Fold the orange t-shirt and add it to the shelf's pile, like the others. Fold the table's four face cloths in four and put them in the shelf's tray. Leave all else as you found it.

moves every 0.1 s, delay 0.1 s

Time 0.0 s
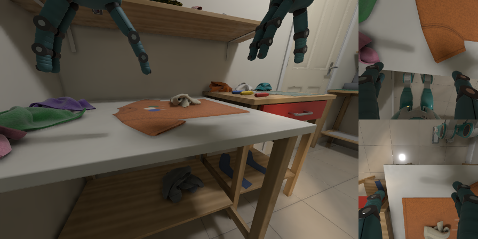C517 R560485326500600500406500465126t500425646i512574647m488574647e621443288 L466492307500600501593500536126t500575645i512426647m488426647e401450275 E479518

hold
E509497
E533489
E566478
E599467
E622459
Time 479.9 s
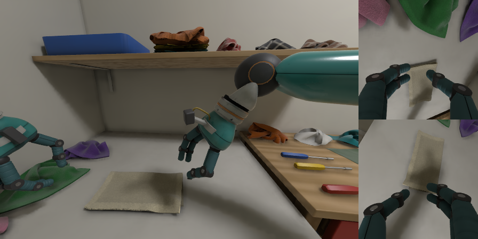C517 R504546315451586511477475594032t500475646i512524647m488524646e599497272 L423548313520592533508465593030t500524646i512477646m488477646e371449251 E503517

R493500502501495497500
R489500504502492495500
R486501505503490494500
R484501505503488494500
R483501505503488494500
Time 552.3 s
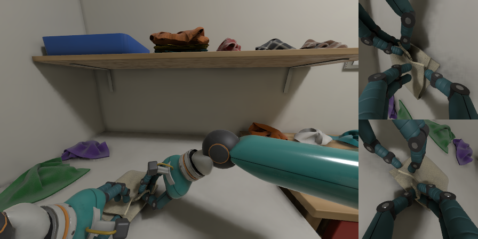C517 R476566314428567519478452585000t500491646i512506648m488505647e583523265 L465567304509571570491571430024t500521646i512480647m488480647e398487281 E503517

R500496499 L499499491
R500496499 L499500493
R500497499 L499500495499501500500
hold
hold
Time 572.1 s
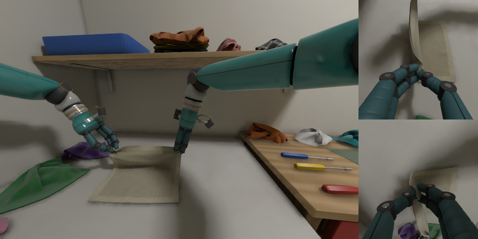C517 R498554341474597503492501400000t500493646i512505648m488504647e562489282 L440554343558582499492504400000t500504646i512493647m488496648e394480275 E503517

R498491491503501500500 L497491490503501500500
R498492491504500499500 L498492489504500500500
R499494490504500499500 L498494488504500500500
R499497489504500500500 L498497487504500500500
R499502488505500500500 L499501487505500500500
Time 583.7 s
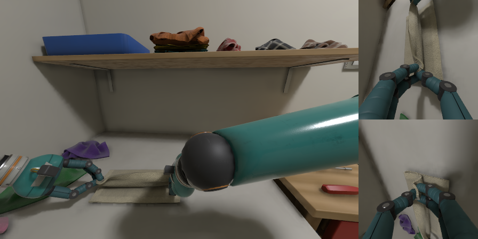C517 R496569319477573564492564424000t500493646i512505648m488504646e581503274 L439568320559563551494566426000t500504646i512493647m488496648e367487243 E503517

R500508496502500499500 L500506496501500500500
R500506496 L500504497501500500500
L500503498501500500500
R500501500
hold
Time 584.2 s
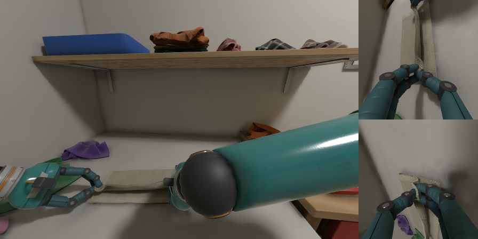C517 R496571317478572565493566425000t500493646i512505648m488504646e580506274 L439571318559561552494568427000t500504646i512494647m488496648e367489242 E503517

hold
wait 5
Rt500518491 Lt500482490
Rt500513493i500490494m500493496 Lt500488493i500510495m500510495
Rt500499498i500503498m500505499 Lt500503498i500498498m500496498
Rt500488499i500514499m500515500 Lt500516499i500488499m500485499
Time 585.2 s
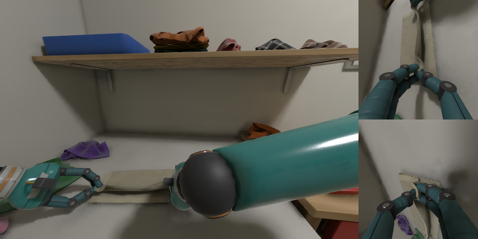C517 R496572317478572565493566425000t500493645i512506647m488504646e580506274 L439571318559561552494568427000t500504646i512494647m488496647e367489242 E503517

Rt500485500i500516499m500517500 Lt500519500i500485500m500482500
Rt500485501i500516500m500516501 Lt500519500i500485500m500482500
Rt500493500i500508500m500508500 Lt500508500i500492500m500492500
Rt500498500i500502500m500502500 Lt500502500i500498500m500498500
hold
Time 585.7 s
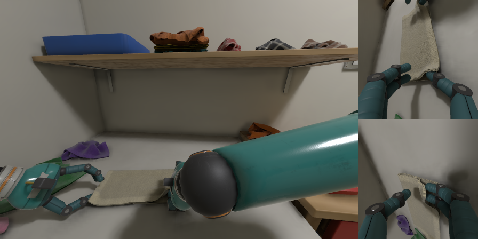C517 R496572317478572565493566425026t500478645i512521646m488521646e580506274 L439571318559561552494568427026t500522645i512479646m488479647e367489242 E503517

Lt500499500
hold
Lt500499500
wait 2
R500499497 L498500498
R501499493 L497499494
R503499488501500500500 L496498491500501500500
R504498485 L495497489
R504496486500500501500 L494496489
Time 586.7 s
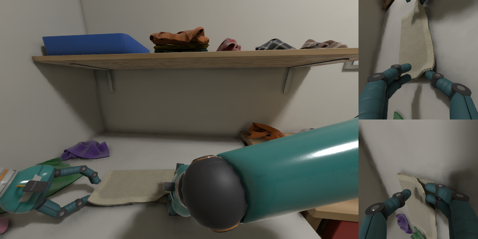C517 R497571313478572566493566426026t500478645i512521646m488521646e582506273 L437570314560561551493568427026t500522645i512479646m488479647e365488238 E503517

R504495489499501501500 L494495491500500499500
R503494493496503502500 L495494493497500499500
R503493496493507504500 L495493495495500500500
R503491499492509505500 L496491498494500500500
R503490499491509505500 L496491498494500500500
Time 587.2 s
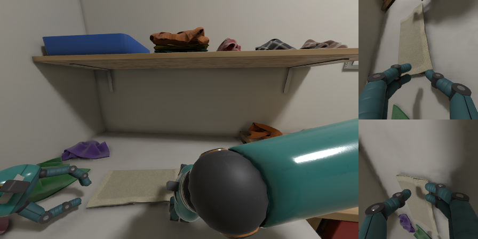C517 R499567309479576561482559421026t500478645i512521646m488521646e584505272 L434567311560564548493563423026t500522645i512479646m488479647e364484235 E503517

R503488499491509505500 L496489498494500500500
R503488499491509505500 L496488498494500500500e501481505
R503487499491509505500 L497488498494500501500e501481505
R503485500491509505500 L497486499494500501500e501484503
R503485499491508504500 L497486498493500500500
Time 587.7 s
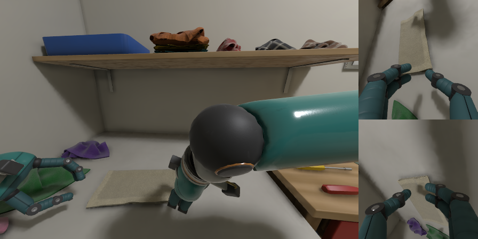C517 R501561308481584550464542417026t500478645i512521646m488521646e586502273 L432560309559570540493554416026t500522645i512479646m488479647e364475237 E503517

R502483500491508504500 L497484500494500500500
R502483500492509505500 L498485500494501500500
R502484501492508505500 L499484500495501500500
R501487500493506503500 L500486500496500500500
R500490500495505502500 L500490500497500500500
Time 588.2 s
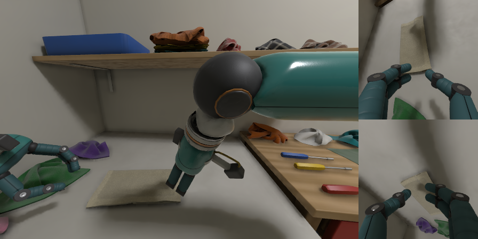C517 R501550312481590540449526418026t500478645i512521646m488521646e587496278 L431550313559573533493545411026t500522645i512479646m488479647e363467240 E503517

R500494500 L499495500498500500500
hold
R500499500500500500500
hold
Rt500497500i500503500m500503500
R497500502499502501500t500493500i500507500m500507500
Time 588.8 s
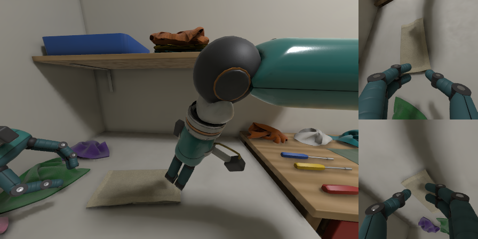C517 R501548312481591538447523418027t500477645i512521646m488521646e586496279 L430549313559574531493544410026t500522645i512479646m488479647e363466240 E503517

R492501504497505501500
R488501505496507501500
R485501507495509501500
R482502508494511501500
R481503508493513501500
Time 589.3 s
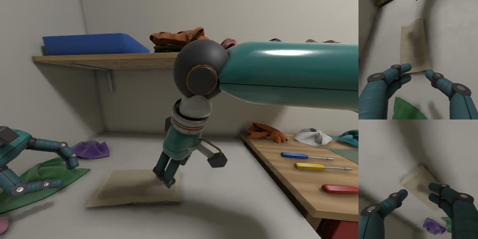C517 R494549315485593533435516425040t500471645i512528646m488528646e577497281 L430549313559574531493544410026t500522645i512479646m488479647e363466240 E503517

R482504508493513501500
R482505508493513501500
R482506508493513502500
R483506508493512502500
R484506508493512501500
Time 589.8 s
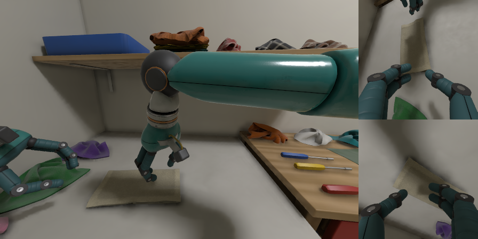C517 R484552319489597522419504442040t500471645i512528646m488528646e562498283 L430549313559574531493544410026t500522645i512479646m488479647e363466240 E503517

R485507507493513501500
R486507507494513502500
R486507507494513502500
R486508506494512501500
R486510506495511499500
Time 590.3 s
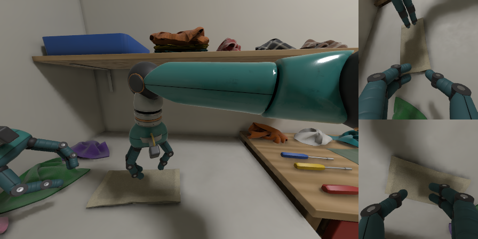C517 R476556322492599511407496463040t500471645i512528646m488528646e548499282 L430549313559574531493544410026t500522645i512479646m488479647e363466240 E503517

R487511506496511498500
R488512506497511498500
R488514506497511499500
R489515505497511499500
R490516505497510498500
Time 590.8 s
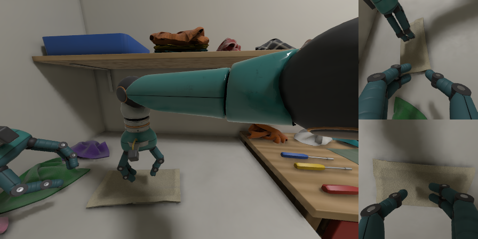C517 R469563325497600504401497484040t500471645i512528646m488528646e532497279 L430549313559574531493544410026t500522645i512479646m488479647e363466240 E503517

R491515505497509498500
R492513503498508499500
R496509502499506499500e458485480
R499505501500504499500e469487484
Re488494493
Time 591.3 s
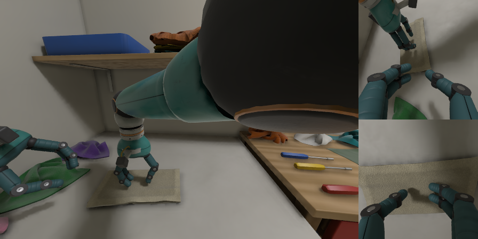C517 R467571322500600501400500497040t500471645i512528646m488528646e512493266 L431550309560574531493544411026t500522645i512479646m488479647e364468236 E503517

R502501501500500500500
hold
hold
R499501500
R499502501501500500500e507504504
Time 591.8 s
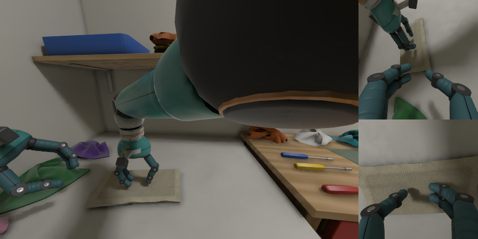C517 R467572322499600501400499497040t500471645i512528646m488528646e512493265 L431551309560574531493544410026t500522645i512479646m488479647e364468236 E503517

R500504501502500500500e516509508
R501506501503500500500e522512510
R500506501504500501500e520511509
R501507499503500501500
R500504500503500501500
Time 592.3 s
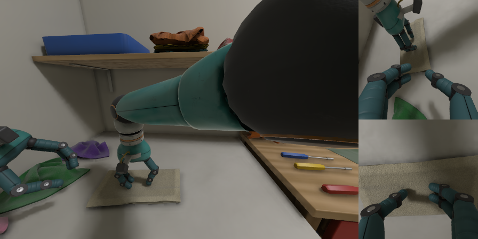C517 R466572327499600506400499496040t500471645i512528646m488528646e520497274 L430549313559574531493544410026t500522645i512479646m488479647e363466240 E503517

R500504500
R500502500501500500500
L500500500
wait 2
R500501500
hold
R500502500
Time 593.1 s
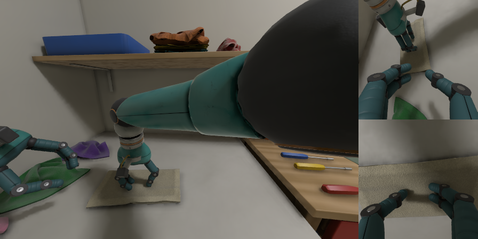C517 R467575323498600508400498497040t500471645i512528646m488528646e523500270 L431551309560574531493544410026t500522645i512479646m488479647e364468236 E503517

hold
Ri500501501
R500502500
Rt500501501
hold
Rm500501501
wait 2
Rt500507499i500495500m500495500
hold
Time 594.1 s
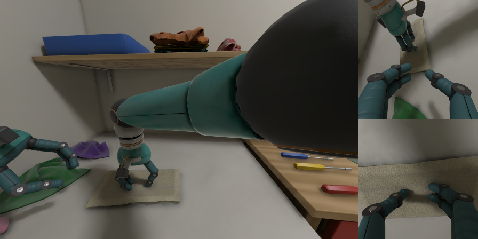C517 R467576323498600508400498497038t500472646i512527647m488527647e523500270 L431551309560574531493544410026t500522645i512479646m488479647e364468236 E503517

Ri500495500m500495500
Rt500505500i500495500m500495500
Rt500505500i500495500m500495500
Rt500505500i500495500m500495500
Rt500505500i500495500m500495500
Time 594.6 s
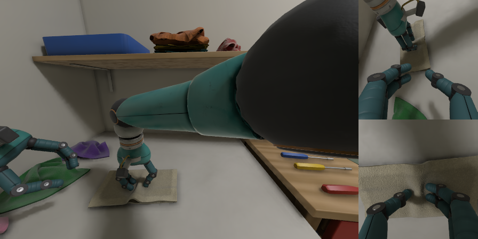C517 R467576323498600508400498497023t500480646i512521646m488520647e523500270 L431551309560574531493544410026t500522645i512479646m488479647e364468236 E503517

Rt500505500i500495500m500494500
Rt500505500i500495500m500494500
R501503500t500505500i500495500m500494500
Rt500505500i500496500m500494500
R501502500t500505500i500496501m500494500
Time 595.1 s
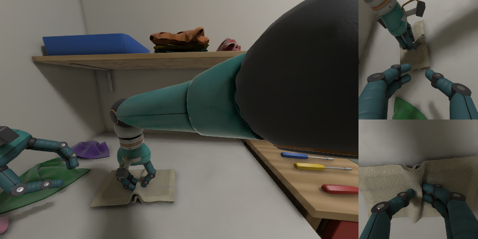C517 R467576323498600508400498497012t500486646i512516646m488514647e522500270 L431550309560574531493544410026t500522645i512479646m488479647e364468236 E503517

Rt500506499i500495500m500493499
Rt500502499i500495500m500493499
Ri500494499m500492499
Ri500494499
Ri500494499m500495499
R502502500t500502499i500494499m500498498
Ri500497500
Rt500506498i500497499m500494498
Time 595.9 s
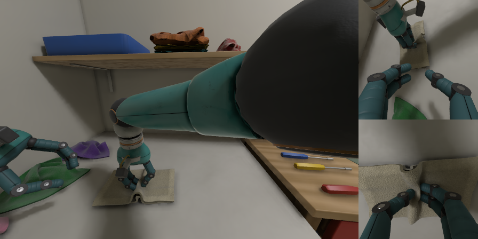C517 R466575323498600508400498497008t500485646i512511647m488509648e523500270 L431551309560574531493544410026t500522645i512479646m488479647e364468236 E503517

Rt500509496i500495497m500491497
Rt500510496i500494497m500490497
hold
R501503500
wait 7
R501502500
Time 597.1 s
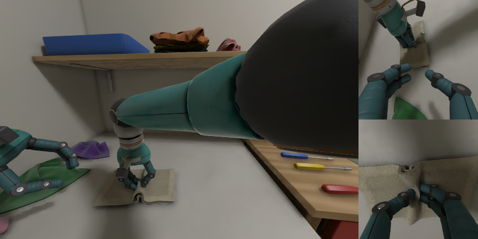C517 R467576323498600508400498497005t500486646i512510646m488507647e523500270 L431550309560574531493544410026t500522645i512479646m488479647e364468236 E503517

hold
hold
hold
hold
R501503500
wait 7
R502498500 L501499501499500499500t500507500i500493500m500493500
R503493499500501500500 L502497501499499498500t500516500i500484500m500485500
R504488499500502501500 L503494501498499497500t500523500i500477500m500477500
R504483498499503501500 L504492501497499496500t500521500i500478500m500478500
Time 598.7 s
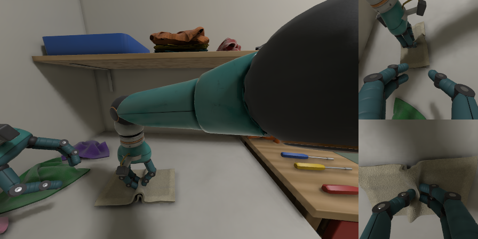C517 R467571327498600508400498498004t500487646i512509646m488507647e526498276 L431547313561573531495542410051t500535645i512466647m488467647e363466240 E503517

R504479498499503501500 L504493501497499495500m500485500
R504478498499503501500 L504493500497499495500i500493500
R505479498499503501500 L504492501497499494500
R505479498499503501500 L505492501497499494500
R504479498499503501500 L505493501497499495500
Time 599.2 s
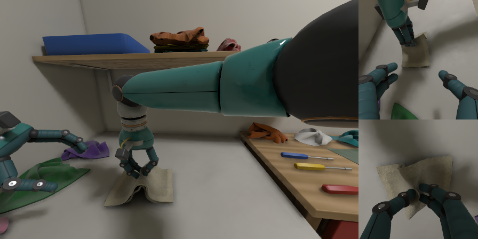C517 R470561321496600507400496504004t500487646i512509646m488507647e535497276 L435544310568568528500537407079t500549645i512452647m488452647e364469236 E503517

R504480498499503501500 L504493501497498495500
R505481498499503501500 L504493501496498494500
R505481497499503501500 L504493501496499494500
R505482498499503501500 L504494500497499495500
R504484498500503501500 L504495500497499495500
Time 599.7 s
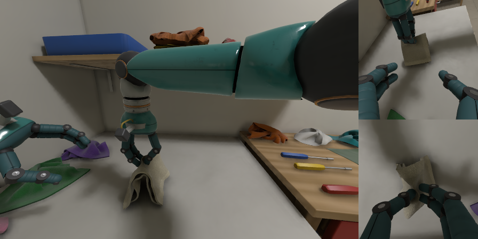C517 R473550320495600506401494509004t500487646i512509646m488507647e541493279 L437540310574563525506531405079t500549645i512452647m488452647e364469236 E503517

R505485498500503501500 L504495500497499494500
R505486498499503501500 L504495501497499494500
R505487498498505501500 L504495501497499495500
R505487498498508501500 L504496500498499496500
R505487498498510501500e506493503 L504496500498499497500
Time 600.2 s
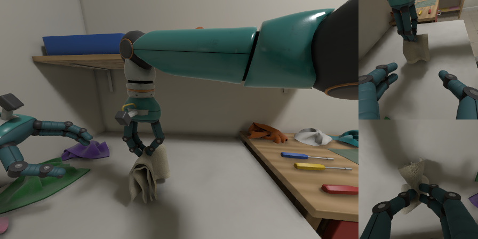C517 R476542319493600505402493519004t500487646i512509646m488507647e545491280 L439538310579557524511525404079t500549645i512452647m488452647e364471236 E503517

R505488499498512501500 L504496500498500497500e499506498
R505488499498513501500 L504496501499500497500e499508498
R505488498498513501500 L504497500499500497500e499506498
R506489498498512501500 L504496500499500497500e500505500
R506488499498512501500 L504496501499500497500e500505500
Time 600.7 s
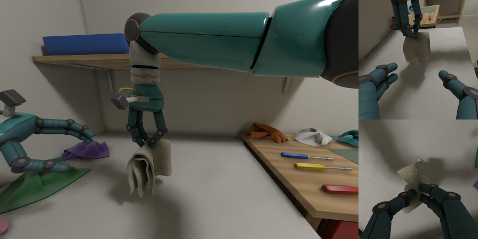C517 R479535318493600503409492541003t500488645i512509646m488506647e548489281 L442535310582553522512522403079t500549645i512452647m488452647e363474236 E503517

R506488498498513501500 L504496501498500497500e500506500
R505489498498513501500 L504496500498500497500e500506500
R505489498498512501500 L503496500499500498500e500505500
R505488499498512502500 L504496500499500497500e500506500
R506489499498512502500 L504496500499500497500e500507500
